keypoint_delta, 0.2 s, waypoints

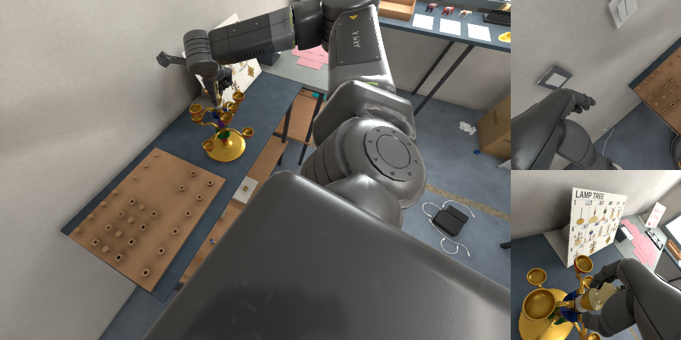R -126 442 572, 1 100 0, 7 0 100, 37, tips 15 21 125, 24 73 126, 7 72 126, -10 41 66, -22 39 59. L -509 158 -8, 21 97 -15, 79 -26 -56, 96, tips 15 12 123, 21 -106 124, 4 -106 125, -13 -107 122, -28 -104 102. Base. Head -55 57. Camera 700, 0 84 54, 100 0 0

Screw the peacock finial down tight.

R501500500524499510474499492t500500500i500500500m500500500r500500499l500500500 L500500500500501500500501500 B500500500
